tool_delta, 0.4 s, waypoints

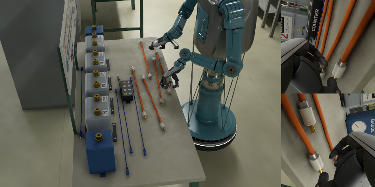R 104 1175 1933, -7 84 54, -99 0 -14, 21, tips 17 22 106, 17 72 108, 6 43 74. L 164 1175 1478, 8 84 -54, 99 0 13, 16, tips 17 -24 106, 17 -68 107, 6 -44 74. Base. Camera 1204, 0 63 78, 100 1 0

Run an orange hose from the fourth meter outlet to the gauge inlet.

R517501522499500500501t500499500i500501500m500500500 L515499523500500500499t500499500i500499501m500500500
